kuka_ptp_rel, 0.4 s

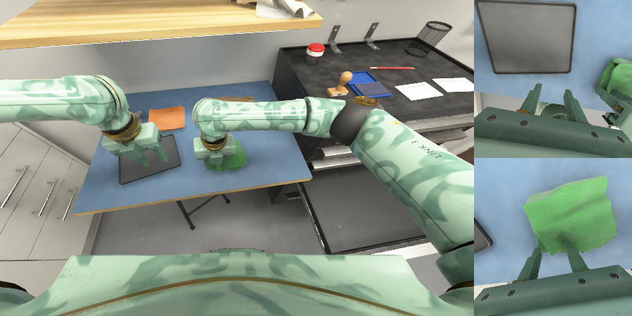R joints 84 3 -92 91 106 -101 109, 419 68 844, -1 6 -100, 18 -98 -6, 46. L joints 114 59 -116 128 113 -85 101, 396 237 911, 1 -7 -100, 17 -98 7, 44. Torso joints 281. Base. Head 0 58. Camera 158 0 1302, 53 0 -85, 0 -100 0

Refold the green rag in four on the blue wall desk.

R: PTP_REL {A1 -0.10, A2 0.70, A3 0.26, A4 0.62, A5 -0.22, A6 0.35, A7 -0.29}
R: GRIP(31.3)
